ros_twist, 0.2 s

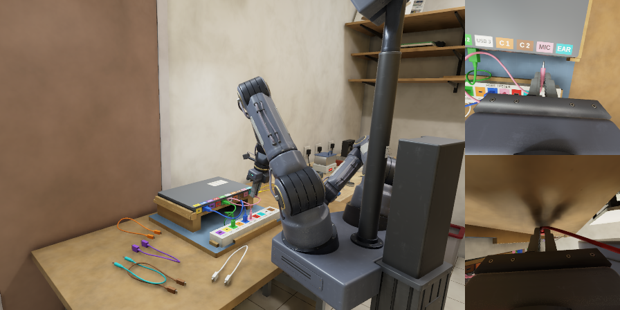R 280 -1 18, 3 81 -59, -100 4 0, 9. L 485 30 113, 25 7 -97, 25 -97 0, 9. Base. Camera -485 773 543, 82 -53 -21, -54 -84 2

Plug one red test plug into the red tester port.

right_twist: {linear: {x: 0.000, y: 0.000, z: 0.000}, angular: {x: 0.00, y: 0.00, z: 0.00}}
right_gripper: {position: 0.000}
left_twist: {linear: {x: 0.027, y: 0.014, z: -0.006}, angular: {x: 0.00, y: 0.00, z: 0.00}}
left_gripper: {position: 0.000}
cmd_vel: {linear: {x: 0.000, y: 0.000}, angular: {z: 0.00}}
